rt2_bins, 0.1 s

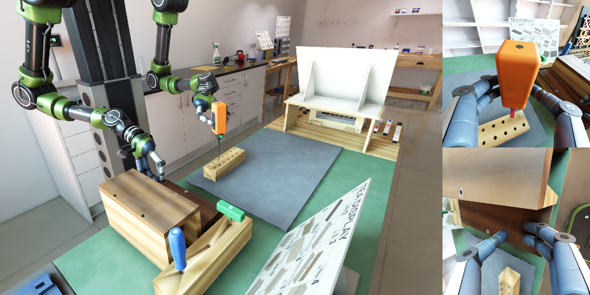R 382 -178 99, 52 -7 -85, -85 -15 -51, 24, tips 0 -22 145, 12 21 147, -12 17 146. L 444 68 236, 85 -35 -39, -38 -92 0, 35, tips 0 25 143, 12 -27 146, -12 -27 146. Base. Camera 932 -538 534, -55 70 -46, 79 61 -1

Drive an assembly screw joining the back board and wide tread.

0 128 128 128 128 128 128 184 128 128 128 128 128 128 128 128 128 128 127 122 129 127 128 214 128 128 128 128 128 128 128 128 128 128 128 128
